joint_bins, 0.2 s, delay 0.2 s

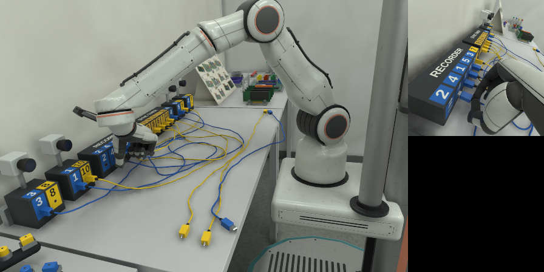R joints -36 28 92 -74 92 123, 645 187 30, 37 -7 -93, 0 -100 8, 0, tips 24 54 155, 26 76 157, 9 61 105, -14 57 94, -30 55 85. Torso joints 344. Base. Camera 86 891 429, 35 -87 -36, -94 -34 -8

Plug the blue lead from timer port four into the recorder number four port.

128 128 128 128 128 128 1 129 135 124 130 119 123 128 129 126 128 128 126 128 129 126 128 128 128 128
